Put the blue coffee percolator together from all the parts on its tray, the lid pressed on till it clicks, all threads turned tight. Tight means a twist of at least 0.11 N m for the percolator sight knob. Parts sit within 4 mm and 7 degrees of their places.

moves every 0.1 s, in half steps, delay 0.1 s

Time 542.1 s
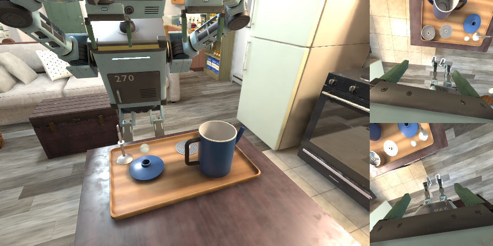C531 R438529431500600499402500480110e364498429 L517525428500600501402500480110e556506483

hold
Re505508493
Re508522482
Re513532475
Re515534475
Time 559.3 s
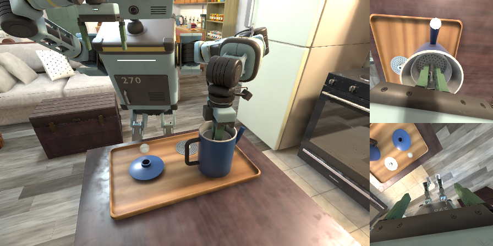C531 R436529421500600499400500500110e366506428 L526589369500600500516500401015e564528436

L500502500500500500526
hold
hold
hold
hold
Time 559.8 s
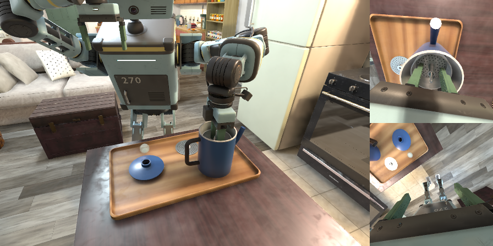C531 R436529421500600499400500500110e366506428 L526590369500600501516501401041e564528436

hold
L500484500e497486503
L500460500
L497438503500502500500
L492430510500504500500
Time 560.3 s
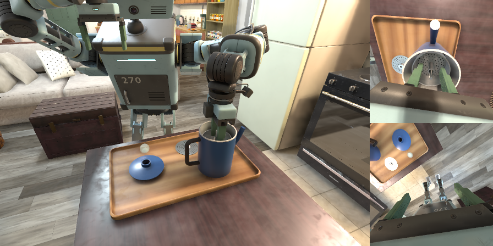C531 R436529421500600499400500500110e366506428 L526585369500600500516500401041e563525436

L479436524500506500500
L457454547500508500500
L443476565501510499500
L438494569501510499500e505482514
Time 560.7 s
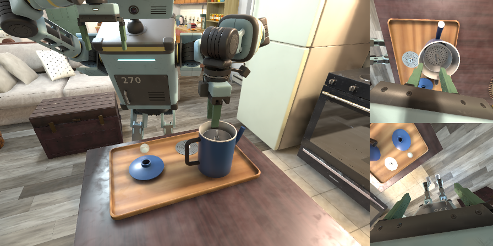C531 R436529421500600499400500500110e366506428 L519572376500600500511500401041e564519439

L442518564500510500500e504490510
L449546557500512500500e504504502
L461570546500512500500e506520495
L473584530501512501500e505526490
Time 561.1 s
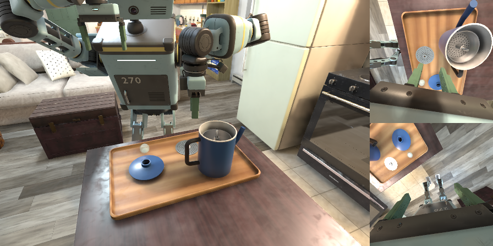C531 R435529421500600499400500500110e366506428 L508576389501600500503500400041e565519441

L485596519501512501500
L491596508500510500500
L497590503500508500500
L500574500500508500500
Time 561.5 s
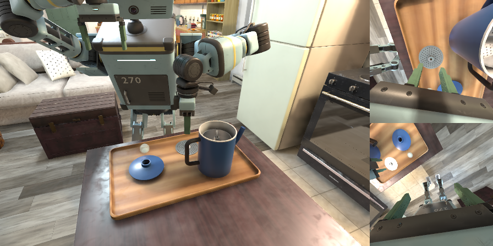C531 R436529421500600499400500500110e366506428 L504596393501600500495500400041e565526437

L500548500500508500500
L500520500
L500504500
hold
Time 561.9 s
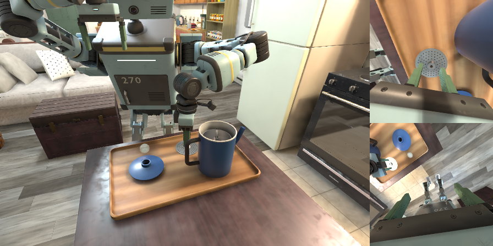C531 R436529421500600499400500500110e366506428 L504607393501600500490500401041e565531435

hold
L500512500e500498500
L500524500e497500497
L500526500e499508496
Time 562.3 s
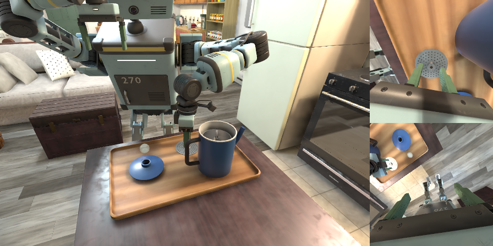C531 R436529421500600499400500500110e366506428 L504609394501600500490500401041e564531435

L500522500
L500512500
hold
hold
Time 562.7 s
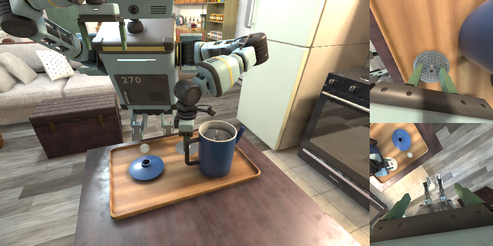C531 R436529421500600499400500500110e365506428 L504613394501600500490501401041e564533434

L500498500499500501460
hold
L500500500500500500500
hold
hold
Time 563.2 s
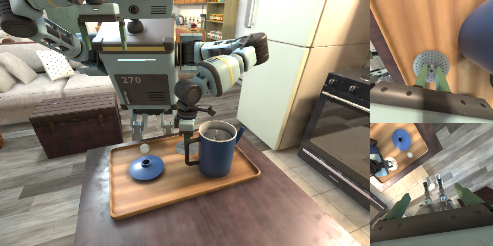C531 R436529421500600499400500500110e365506428 L504613394500600500490500401019e564533434

hold
L500496500
L501474499500494500500
L501448499500488500500
L501422499500480500500
